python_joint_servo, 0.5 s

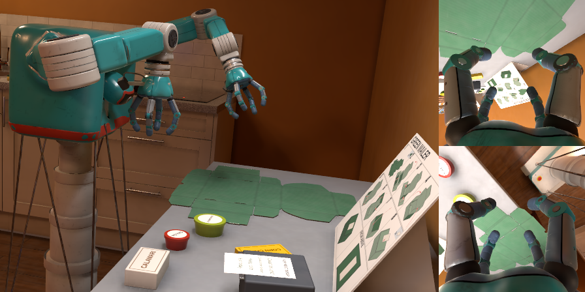R joints 57 79 -36 139 -77 100 164, 299 -291 214, 0 0 -100, 0 100 0, 62, tips 0 -38 123, 37 0 123, 0 37 123, -37 0 123. L joints 107 47 -93 105 82 -49 -17, 515 36 241, 44 -35 -83, 32 92 -21, 76, tips 0 45 123, 45 0 123, 0 -45 123, -44 0 123. Torso joints 434. Base. Camera 548 -1447 433, -7 98 -21, 99 9 9
right.servo_j([1.002, 1.375, -0.626, 2.428, -1.348, 1.753, 2.862])
right.gripper.move(0.062)
right.move_thumb(0.000, -0.038, 0.123)
right.move_index(0.037, 0.000, 0.123)
right.move_middle(0.000, 0.037, 0.123)
right.move_ring(-0.037, 0.000, 0.123)
left.servo_j([1.871, 0.820, -1.621, 1.839, 1.432, -0.859, -0.304])
left.gripper.move(0.076)
left.move_thumb(0.000, 0.045, 0.123)
left.move_index(0.045, 0.000, 0.123)
left.move_middle(0.000, -0.045, 0.123)
left.move_ring(-0.044, 0.000, 0.123)
torso.move(0.434)
base.move(0.000, 0.000, 0.000)

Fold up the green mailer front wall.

right.move_index(0.038, 0.000, 0.123)
right.move_middle(0.000, 0.038, 0.123)
right.move_ring(-0.038, 0.000, 0.123)
left.servo_j([1.878, 0.845, -1.647, 1.855, 1.784, -1.170, -0.329])
left.move_index(0.045, 0.000, 0.124)
